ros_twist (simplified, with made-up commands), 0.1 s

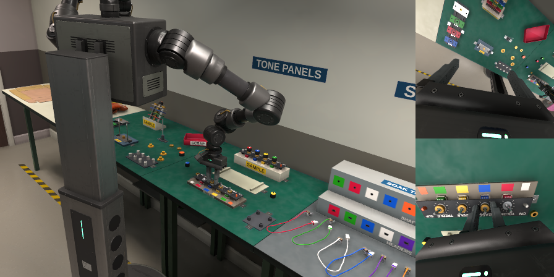R 276 -305 46, 0 0 -100, 11 99 0, 26. L 564 386 521, 0 0 -100, 0 -100 0, 110. Base. Camera -901 -885 778, 82 43 -38, 47 -88 3

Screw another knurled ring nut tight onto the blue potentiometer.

right_twist: {linear: {x: 0.000, y: 0.000, z: 0.000}, angular: {x: -0.01, y: -0.01, z: 2.11}}
right_gripper: {position: 0.026}
left_twist: {linear: {x: 0.000, y: 0.000, z: 0.000}, angular: {x: 0.00, y: 0.00, z: 0.00}}
left_gripper: {position: 0.110}
cmd_vel: {linear: {x: 0.000, y: 0.000}, angular: {z: 0.00}}
